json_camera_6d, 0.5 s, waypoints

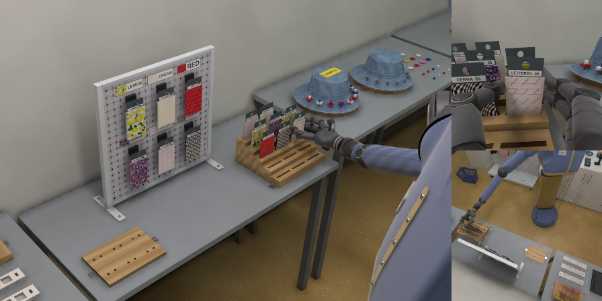R 308 -101 2301, -68 -38 62, 72 -25 64, 73, tips 0 -52 177, 15 43 178, -15 43 178. Base. Camera 2076, 5 -83 -56
{"arm": {"position": [0.308, -0.101, 2.301], "rotation": [0.090, -0.889, -0.448, 0.724, -0.251, 0.642], "gripper": 0.073, "thumb": [0.000, -0.052, 0.177], "index": [0.015, 0.043, 0.178], "middle": [-0.015, 0.043, 0.178]}, "base": [0.000, 0.000, 0.000]}

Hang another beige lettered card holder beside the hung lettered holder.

{"arm": {"position": [0.298, -0.185, 2.253], "rotation": [0.095, -0.892, -0.442, 0.725, -0.243, 0.645], "gripper": 0.058, "thumb": [0.000, -0.049, 0.177], "index": [0.015, 0.040, 0.178], "middle": [-0.015, 0.040, 0.177]}, "base": [0.000, 0.000, 0.000]}
